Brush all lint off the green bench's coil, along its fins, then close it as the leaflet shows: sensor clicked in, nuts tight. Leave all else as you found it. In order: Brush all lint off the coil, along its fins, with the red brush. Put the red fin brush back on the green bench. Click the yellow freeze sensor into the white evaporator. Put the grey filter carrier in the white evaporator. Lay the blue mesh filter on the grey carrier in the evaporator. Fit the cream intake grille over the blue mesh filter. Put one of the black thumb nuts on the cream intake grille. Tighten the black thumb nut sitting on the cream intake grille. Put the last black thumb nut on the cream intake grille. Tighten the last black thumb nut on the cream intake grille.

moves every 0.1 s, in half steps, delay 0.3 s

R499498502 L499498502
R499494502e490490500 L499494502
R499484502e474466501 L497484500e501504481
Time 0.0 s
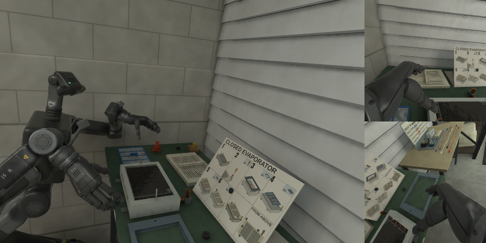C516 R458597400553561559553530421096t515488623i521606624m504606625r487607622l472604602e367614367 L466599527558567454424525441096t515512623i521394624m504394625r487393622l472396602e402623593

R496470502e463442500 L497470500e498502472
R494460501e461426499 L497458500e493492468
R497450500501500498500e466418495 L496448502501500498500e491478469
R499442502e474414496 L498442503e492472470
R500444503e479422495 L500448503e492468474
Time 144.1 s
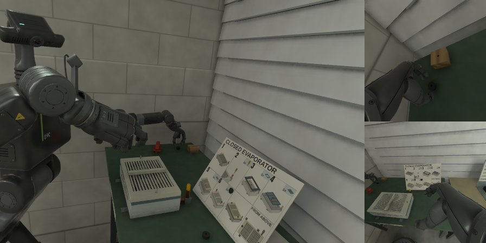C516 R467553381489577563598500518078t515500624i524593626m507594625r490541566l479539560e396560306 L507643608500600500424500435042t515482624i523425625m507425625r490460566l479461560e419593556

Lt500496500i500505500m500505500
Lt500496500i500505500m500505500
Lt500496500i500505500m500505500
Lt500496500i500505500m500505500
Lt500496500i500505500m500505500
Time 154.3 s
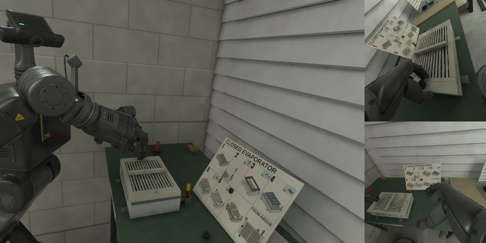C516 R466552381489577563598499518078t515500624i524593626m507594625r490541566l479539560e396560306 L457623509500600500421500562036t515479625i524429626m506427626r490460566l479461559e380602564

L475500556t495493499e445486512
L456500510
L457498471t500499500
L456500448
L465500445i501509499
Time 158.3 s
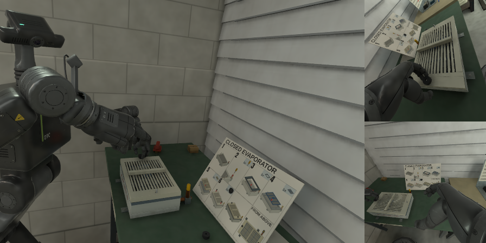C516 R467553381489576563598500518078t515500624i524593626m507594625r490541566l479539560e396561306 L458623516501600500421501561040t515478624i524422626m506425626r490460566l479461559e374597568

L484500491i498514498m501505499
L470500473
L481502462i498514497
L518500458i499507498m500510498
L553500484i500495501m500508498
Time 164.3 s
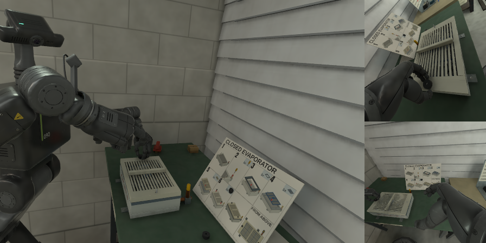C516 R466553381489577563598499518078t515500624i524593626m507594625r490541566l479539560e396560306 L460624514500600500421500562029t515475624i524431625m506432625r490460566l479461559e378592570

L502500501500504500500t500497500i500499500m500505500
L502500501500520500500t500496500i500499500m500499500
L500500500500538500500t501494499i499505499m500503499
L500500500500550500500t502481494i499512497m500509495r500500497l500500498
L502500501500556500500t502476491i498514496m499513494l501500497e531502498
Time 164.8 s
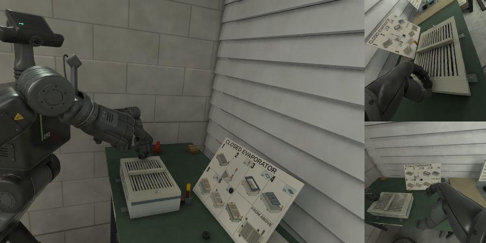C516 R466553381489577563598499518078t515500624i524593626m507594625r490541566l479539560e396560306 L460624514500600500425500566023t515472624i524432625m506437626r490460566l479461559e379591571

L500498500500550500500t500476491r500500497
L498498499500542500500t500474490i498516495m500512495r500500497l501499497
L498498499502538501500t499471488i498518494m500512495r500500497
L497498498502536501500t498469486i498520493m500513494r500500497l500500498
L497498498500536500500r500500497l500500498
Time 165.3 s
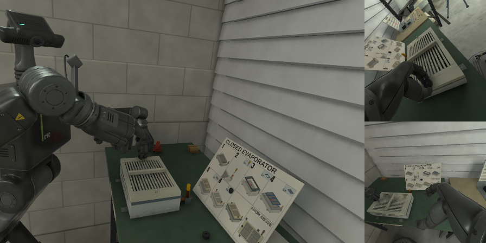C516 R467553381489577563598500518078t515500624i524593626m507594625r490541566l479539560e396560306 L460624514501600500458500591018t519469624i523433625m505440624r490460562l479461556e385591570

L496498499499536502500l500500498
L496498499499538502500t497469486r500499497l500499498
L494498498502536501500
L494498498502538501500
L494498498502536501500t495470486m501511495r499499499l500499499
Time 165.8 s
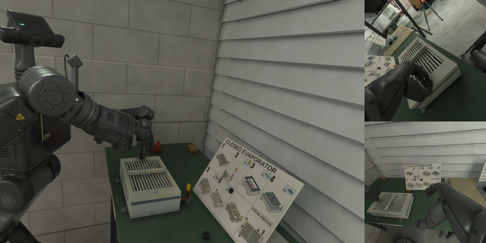C516 R467553381489577563598500518078t515500624i524593626m507594625r490541566l479539560e396560306 L461624514500600500488500599017t519469624i523433625m505441624r490460558l479460553e393593568

L494498501500524500500
hold
Lt494470486r500498499
hold
hold
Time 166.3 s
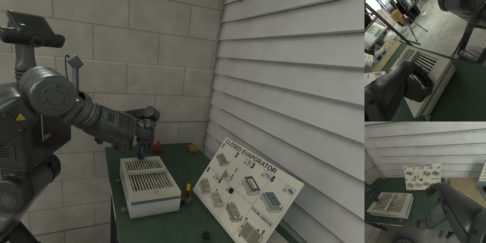C516 R467553381489576563598500518078t515500624i524593626m507594625r490541566l479539560e396560306 L461624513501600500510500599017t519469623i523433625m506441624r490458557l478459551e398595566

L497498500500500500500
Lt493470486
hold
hold
L497498500500500500500
hold
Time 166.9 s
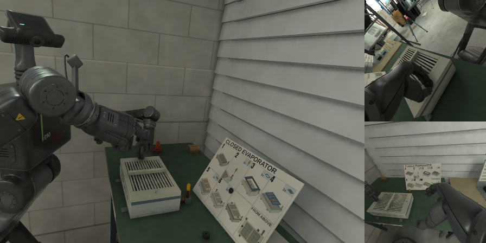C516 R467553381489577563598500518078t515500624i524593626m507594625r490541566l479539560e396560306 L461624513501600499510501600017t517469623i523433625m506441624r490457556l478458551e398595566

hold
L496498502t505473489i498524492m499512495
Lt514480492i498520493m499512494
Lt513488495i497519493
Lt512488494i496518493m499513494
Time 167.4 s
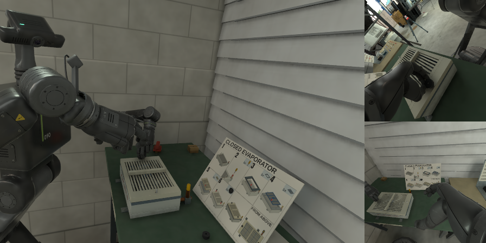C516 R467553381489576563598500518078t515500624i524593626m507594625r490541566l479539560e396560306 L462624512501600498510502599000t505450615i524438625m506445623r490457556l478458551e399595565

Lt512488493
Lt511492495i496516494m499510495r500500501
Lt508508502i498505498m500499499r500501502l500500502
Lt507527507i500492500m501485502r500501505l501503505
Lt508532507i500488500m501481502r500502505l500502504
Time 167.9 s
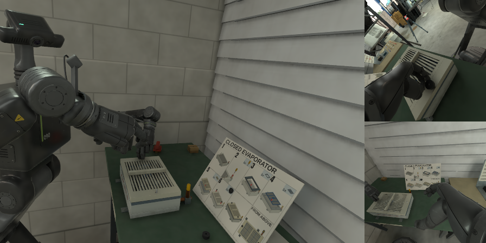C516 R467553381489576563598500518078t515500624i524593626m507594625r490541566l479539560e396560306 L462624512501600498510502599000t506448615i525439625m505443625r490457556l478458551e399595565

Lt507536509i500488500r500501504l500501503
Lt509532507i499493500m500494500l500500502
Lt507517503r500500502
Lt502500501r500500502l501500502
L501498498t499494500i500501500r500500502
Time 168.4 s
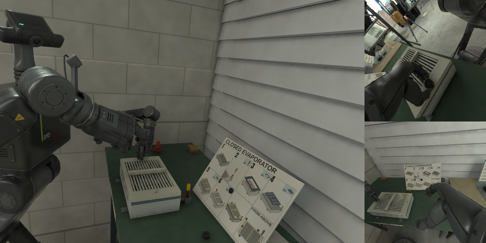C516 R466553381489577563598499518078t515500624i524593626m507594625r490541566l479539560e396560306 L461624514501600499510501599043t514483623i524426625m506425626r490459562l478461556e398595566

Lt498492500r500500502l500500502
Lm500501499
Lt499497501l500500501
Lr500501501
hold
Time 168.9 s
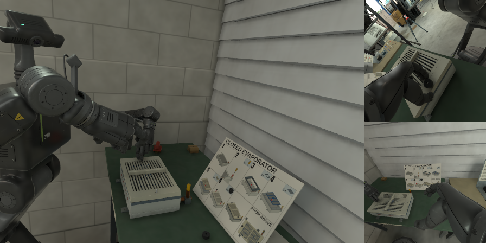C516 R466553381489576563598499518078t515500624i524593626m507594625r490541566l479539560e396560306 L461624513501600499510501600040t515481624i524427625m506426626r490459565l478461559e398595565

hold
L497500500502464501500t500499500i500499500
L494500501502426501500t501494499i500502500m500502499
L492498501502406501500t500499500i500501500m500501500
L494498501500404500500
L498498499498406499500e438478517
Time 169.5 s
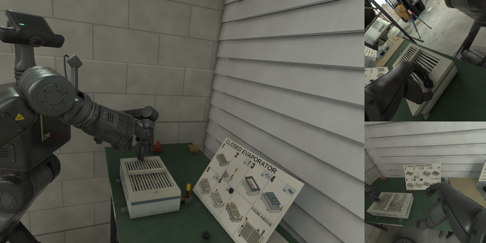C516 R467553381489576563598500518078t515500624i524593626m507594625r490541566l479539560e396560306 L461624513500600501486499599037t515478624i524427625m506427625r490460566l478461559e392593568

L501498498498410499500
L503498500498442499500
hold
L502498501500496500500
hold
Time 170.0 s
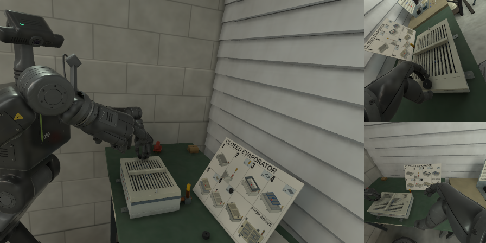C516 R466553381489576563598499518078t515500624i524593626m507594625r490541566l479539560e396560306 L460624513500600500423500563036t515478625i524428625m506427625r490460566l478461559e379588572

hold
Lt500495500i500504500m500505500
hold
L499500502t500495500i500504500m500505500
Lt500495500i500504500m500505500
Lt500495500i500504500m500505500
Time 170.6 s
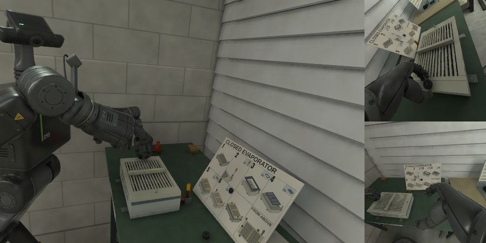C516 R466553381489577563598499518078t515500624i524593626m507594625r490541566l479539560e396560306 L460624514500600500421500562032t515476625i524430625m506430625r490460566l478461559e378588572

Lt500495500i500499500m500505500
L502500501t500500499i500499500m500502500
Lt501486495i499507498m500506497r500500499l501500499
Lt502475491i498513497m500511495r500500497l501500497
Lt502477492m500510495
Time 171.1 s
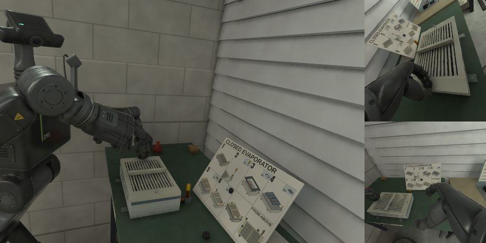C516 R466553381489577563598499518078t515500624i524593626m507594625r490541566l479539560e396560306 L460624514500600500421500562023t515472625i524432625m506436626r490460566l478461559e378588572

Lt502475491i498512496m500511495r500500497
Lr500500497l501500498
Ll501500498
Li499512497r500500497l500500498
L501498498500510500500r500500497l500500498
L501498498500528500500
L501498498500546500500t502473490i498513496m499511495r500499498l500499498
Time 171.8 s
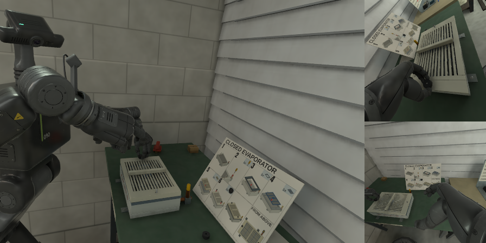C516 R466553381489577563598499518078t515500624i524593626m507594625r490541566l479539560e396560306 L460624514500600500421500562019t516470624i523434625m507437625r490460561l479461555e378588572

L501498498500556500500t502470488i497515495m499513494
L500498497500552500500t502467486i497517494m499513494r499499498
L498498496500544500500t501466484i498519493r499499499l500499499
L496498495499538502500
L496498495500534503500t498467485i498520493r500498499l500499499
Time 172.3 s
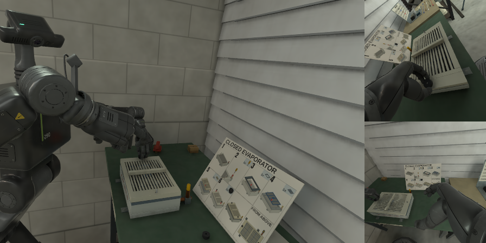C516 R466553381489577563598499518078t515500624i524593626m507594625r490541566l479539560e396560306 L460624514501600500445500583018t518469624i523433625m506439624r490459558l479460552e383587573

L494498495502534501500
L494498495500534500500t495468485m500509496
L494498495499536502500
L494498495499536502500t493468485m500508496
L494498495502528501500
